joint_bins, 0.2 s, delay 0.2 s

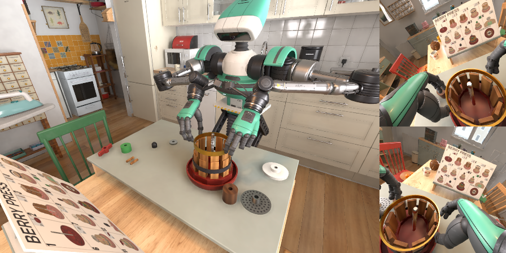R joints 79 20 -77 107 43 -81 86, 475 97 254, -1 29 -96, 100 4 0, 40, tips 15 19 124, 23 74 126, 6 75 125, -10 40 66, -21 39 59. L joints 81 81 -77 134 54 -69 81, 453 244 257, 8 -21 -97, -95 -31 -1, 37, tips 12 -21 124, 23 -74 125, 6 -72 125, -10 -41 64, -22 -40 58. Torso joints 279. Base. Camera 902 507 595, -62 -64 -45, -71 71 -3

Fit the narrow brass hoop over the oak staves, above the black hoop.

128 128 128 128 127 128 128 104 128 127 128 128 128 128 128 128 128 128 128 128 128 128 128 128 128 128 128 127 128 128 95 128 128 128 128 128 128 128 128 128 128 128 128 128 128 128 128 128 128 128
